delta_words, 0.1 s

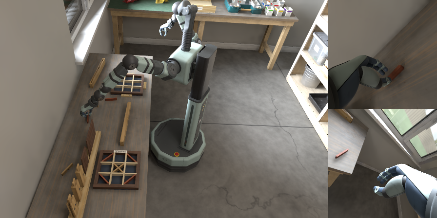R 67 1070 2054, 0 100 0, -87 0 49, 16, tips 13 25 104, 20 53 105, 5 54 105, -8 34 55. L -433 1235 1187, 0 100 0, 98 0 21, 16, tips 12 -25 104, 20 -53 105, 5 -53 106, -8 -34 55. Base. Camera 1277, 5 69 72, 100 -7 0

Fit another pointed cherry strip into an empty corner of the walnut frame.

R right 0 tipaway 0 open 1t500500500i500500500m500499500r500500500 L left 1 down 16 away 3 tipaway 0 close 1t500500500i500500500m500500500r500500500 B500500500
